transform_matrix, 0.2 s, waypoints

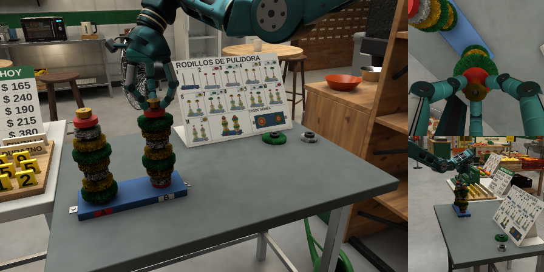R 644 61 246, 0 -1 -100, -15 -99 1, 31, tips 0 -23 153, 21 12 152, -21 12 152. Base. Camera 150 472 452, 58 -69 -42, -77 -64 -2
matrix: 0.989 -0.150 -0.001 0.644 -0.150 -0.989 -0.007 0.061 0.000 0.007 -1.000 0.246; gripper: 0.031; thumb: 0.000 -0.023 0.153; index: 0.021 0.012 0.152; middle: -0.021 0.012 0.152
base: 0.000 0.000 0.000

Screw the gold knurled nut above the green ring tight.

matrix: 0.985 0.171 -0.002 0.644 0.171 -0.985 -0.001 0.061 -0.002 0.001 -1.000 0.246; gripper: 0.024; thumb: 0.000 -0.020 0.153; index: 0.018 0.010 0.153; middle: -0.017 0.010 0.152
